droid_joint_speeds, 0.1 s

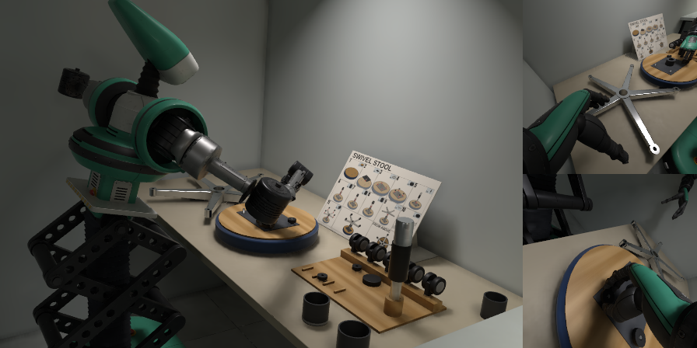R joints 64 44 -62 95 97 -77 -71, 468 -106 79, -1 0 -100, -36 93 0, 20, tips 11 29 124, 25 63 125, 6 64 125, -10 43 56, -22 42 51. L joints 79 110 -79 88 147 -68 -45, 371 524 229, -15 -46 -88, -96 29 0, 96, tips 15 12 123, 21 -106 124, 4 -106 125, -12 -107 122, -28 -104 102. Torso joints 142. Base. Camera -478 -1505 761, 52 80 -29, 84 -53 5

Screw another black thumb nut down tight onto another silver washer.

[-0.24, 0.34, 0.09, 0.49, -0.39, 0.68, 1.12, 0.95, 0.000, 0.000, 0.000, 0.000, 0.000, 0.000, 0.000, 0.000, 0.000, 0.000, 0.000, 0.000, 0.000, 0.000, 0.000, 0.00, 0.00, 0.00, 0.00, 0.00, 0.00, 0.00, 0.00, 0.000, 0.000, 0.000, 0.000, 0.000, 0.000, 0.000, 0.000, 0.000, 0.000, 0.000, 0.000, 0.000, 0.000, 0.000, 0.000, 0.000, 0.000, 0.00]
